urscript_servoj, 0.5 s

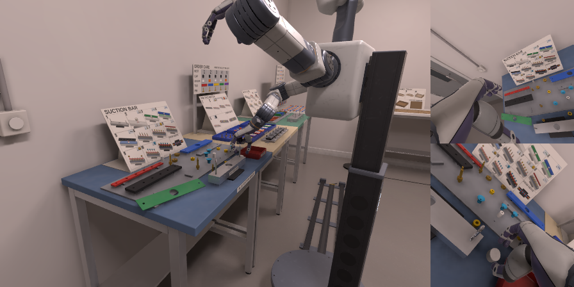R joints 72 4 -108 106 29 -79 96, 409 121 898, 0 0 -100, 94 34 0, 41, tips 15 19 124, 23 75 125, 6 75 125, -10 40 66, -21 39 60. L joints 157 73 -101 122 98 -115 70, 354 353 1378, 0 0 -100, -88 -48 0, 96, tips 15 12 123, 21 -106 124, 4 -106 125, -13 -107 122, -28 -104 102. Torso joints 782. Base. Camera -197 1052 1257, 61 -74 -28, -77 -64 1
servoj([1.2526, 0.0676, -1.8855, 1.8507, 0.5042, -1.3815, 1.6734]) # right
rq_move(146) # right
set_thumb([0.015, 0.019, 0.124]) # right
set_index([0.023, 0.075, 0.125]) # right
set_middle([0.006, 0.075, 0.125]) # right
set_ring([-0.010, 0.040, 0.066]) # right
set_little([-0.021, 0.039, 0.060]) # right
servoj([2.7482, 1.2714, -1.7662, 2.1283, 1.7131, -2.0101, 1.2239]) # left
rq_move(0) # left
set_thumb([0.015, 0.012, 0.123]) # left
set_index([0.021, -0.106, 0.124]) # left
set_middle([0.004, -0.106, 0.125]) # left
set_ring([-0.013, -0.107, 0.122]) # left
set_little([-0.028, -0.104, 0.102]) # left
set_torso([0.782])
set_base([0.000, 0.000, 0.0000])

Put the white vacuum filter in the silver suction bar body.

servoj([1.2333, 0.0706, -1.8949, 1.8325, 0.4856, -1.3596, 1.6751]) # right
set_little([-0.021, 0.039, 0.059]) # right
set_base([0.000, 0.000, 0.0002])
